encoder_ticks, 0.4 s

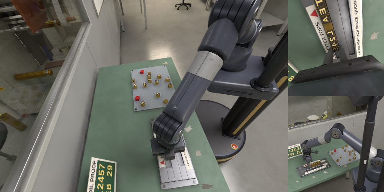R joints -66 67 53 1 60 132, 299 551 26, -1 0 -100, -91 -40 1, 20. Torso joints 527. Base. Camera 280 733 594, 27 -60 -75, -95 -30 -10
1294,2812,2648,2057,2735,3549,20,527,0,0,2048

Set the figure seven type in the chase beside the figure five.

1294,2810,2649,2057,2737,3550,35,527,0,0,2048
